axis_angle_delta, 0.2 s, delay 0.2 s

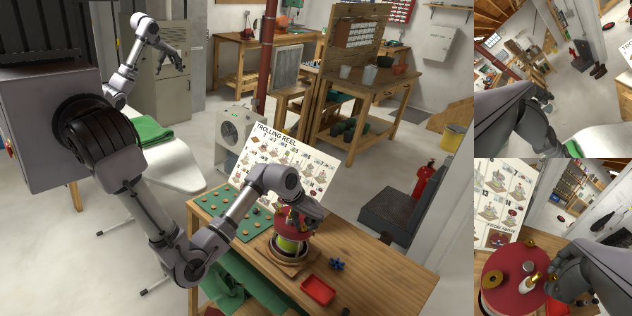R 518 -418 159, 1 1 -100, 87 -50 0, 15, tips 16 34 123, 22 62 124, 5 65 125, -12 41 58, -27 38 54. L 593 425 416, 0 0 -100, -100 0 0, 96, tips 15 12 123, 26 -105 124, 5 -106 125, -16 -106 122, -40 -102 103. Base. Camera -148 -771 805, 61 60 -51, 73 -68 7

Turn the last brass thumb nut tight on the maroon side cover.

right position: 0.0 -0.1 0.0; rotation: -0.16 0.08 0.98 4.9; gripper: 1.8; thumb: 0.0 -0.2 0.0; index: 0.0 0.1 0.0; middle: 0.0 0.1 0.0; ring: 0.0 0.0 0.2; little: 0.0 0.0 0.0
left position: 0.0 -0.1 -0.1; rotation: -0.80 0.55 -0.24 0.1; thumb: 0.0 0.0 0.0
base: 0.0 0.0 0.0
